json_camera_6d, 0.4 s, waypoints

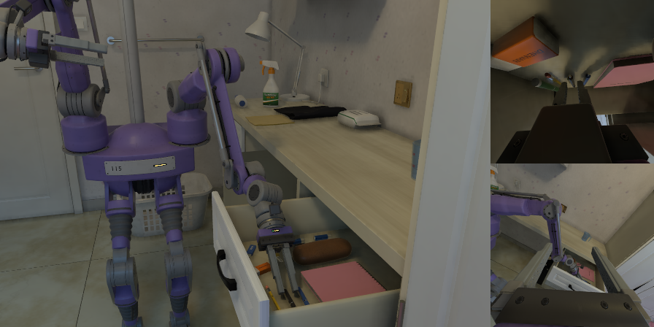R -317 -235 869, 91 6 40, 41 -8 -91, 80. L 91 270 868, 18 80 -58, 98 -8 20, 20. Camera 554, -1 -95 -32
{"right": {"position": [-0.317, -0.235, 0.869], "rotation": [0.023, -0.995, 0.097, 0.406, -0.079, -0.911], "gripper": 0.080}, "left": {"position": [0.091, 0.270, 0.868], "rotation": [-0.112, 0.601, 0.791, 0.977, -0.078, 0.197], "gripper": 0.020}}

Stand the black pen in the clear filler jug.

{"right": {"position": [-0.317, -0.235, 0.869], "rotation": [0.023, -0.995, 0.096, 0.406, -0.079, -0.910], "gripper": 0.080}, "left": {"position": [0.092, 0.279, 0.871], "rotation": [-0.111, 0.601, 0.791, 0.979, -0.073, 0.192], "gripper": 0.020}}
